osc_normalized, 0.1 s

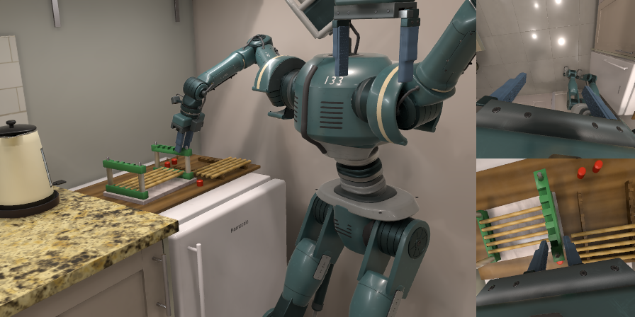R 229 -529 132, 13 -31 -94, -93 -38 0, 31. L 389 412 454, 0 0 -100, 0 -100 0, 110. Base. Camera 961 920 535, -53 -81 -27, -83 56 -4

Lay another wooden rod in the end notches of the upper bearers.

[-0.012, -0.009, 0.061, 0.019, -0.018, 0.055, 0.44, 0.000, 0.000, 0.000, 0.000, 0.000, 0.000, -1.00, 0.000, 0.000, 0.000]
